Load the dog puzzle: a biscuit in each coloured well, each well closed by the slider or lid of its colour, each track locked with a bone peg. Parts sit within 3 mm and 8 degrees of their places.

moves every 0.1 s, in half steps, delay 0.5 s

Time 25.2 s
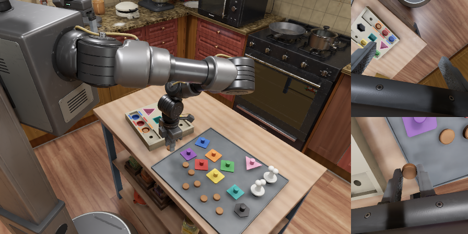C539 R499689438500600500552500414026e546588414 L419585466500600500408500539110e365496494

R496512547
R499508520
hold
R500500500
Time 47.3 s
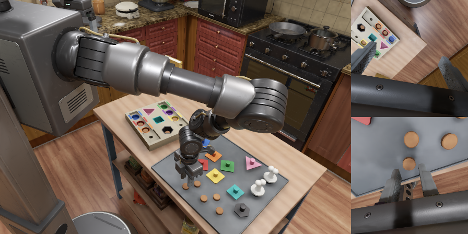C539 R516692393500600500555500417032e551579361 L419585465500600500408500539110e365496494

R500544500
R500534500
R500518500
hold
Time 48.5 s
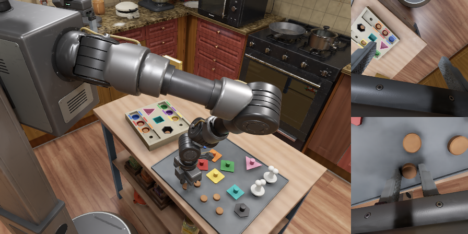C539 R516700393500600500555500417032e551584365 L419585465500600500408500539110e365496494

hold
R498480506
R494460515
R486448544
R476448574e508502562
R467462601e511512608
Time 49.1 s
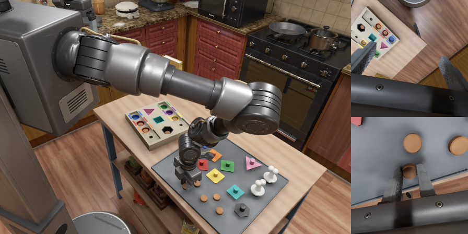C539 R516700393500600500555500417026e551584365 L419585465500600500408500539110e365496494

R463478614e504522632
R462492618498502499500e496526642
R462496618
R463498614
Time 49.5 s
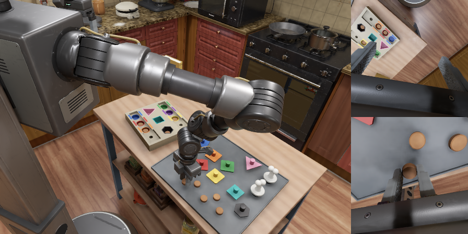C539 R514693398500600501555501417026e552582369 L419585465500600500408500539110e365496494

R461498614
R461500614
R460500618
R462500618500502500500
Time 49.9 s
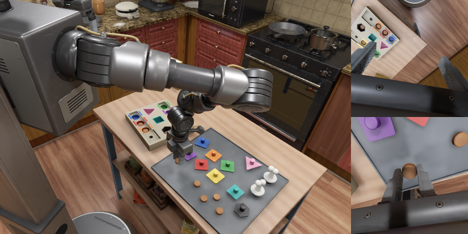C539 R506689420500600500555500416026e551586396 L419585466500600500408500539110e365496494

R462500618e449500600
R463500614e446498593
R463500614e441498588
R466504605
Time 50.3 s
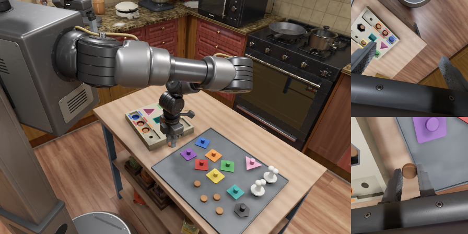C539 R499689443500600500554500416026e543589419 L419585465500600500408500539110e365496494

R470506591502502501500
R478510569
R486512546
R492508521
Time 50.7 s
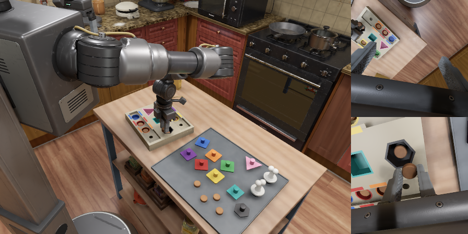C539 R491689466500600500554500416026e532589438 L419585465500600500408500539110e365496494

hold
hold
hold
hold
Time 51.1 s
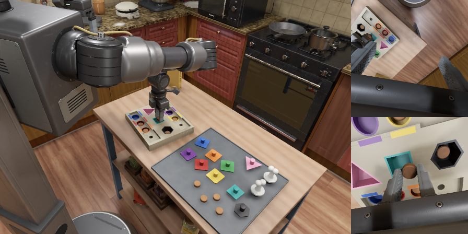C539 R485690483500600500553500415026e523591447 L419585465500600500408500539110e365496494

hold
hold
R501500498
hold
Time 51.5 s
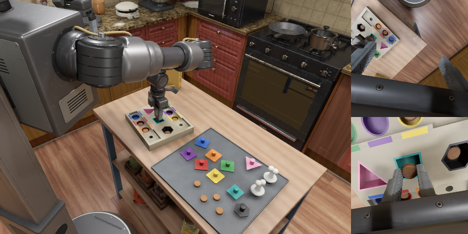C539 R485691485500600500553500415026e522591448 L419585465500600500408500539110e365496494

hold
R500500500
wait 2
R500508500
R500516500
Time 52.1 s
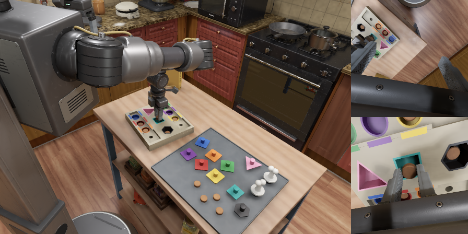C539 R485691485500600500553500415026e523591448 L419585465500600500408500539110e365496494

R500518500
R500512500
R500506500
hold
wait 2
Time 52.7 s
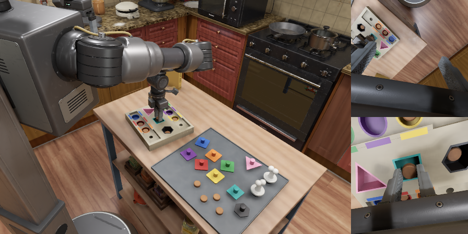C539 R485693485500600500553500415026e522593448 L419585465500600500408500539110e365496494

R500500500500500500506
hold
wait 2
R500498500
R500496500
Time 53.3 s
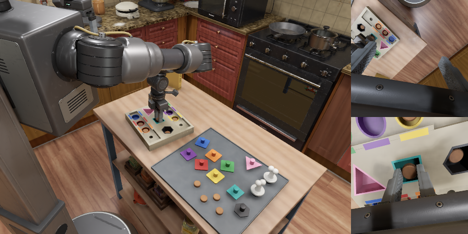C539 R485694485500600500553500415026e522593448 L419585465500600500408500539110e365496494

R503488495
R507476481
R520470458
R534474428
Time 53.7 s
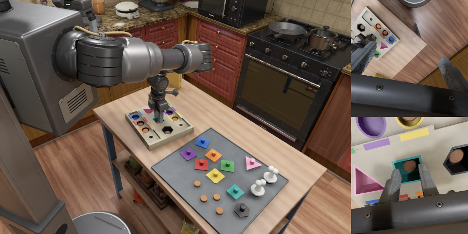C539 R485694485500600500553500415032e522593448 L419585465500600500408500539110e365496494

R544482404
R547490393e563484419
R550496389498502499500
R550498389
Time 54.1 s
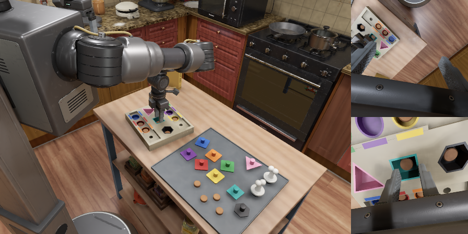C539 R486690481500600500553500415032e526591445 L419585466500600500408500539110e365496494

R550500391
R548500389
R550500389
R550500389
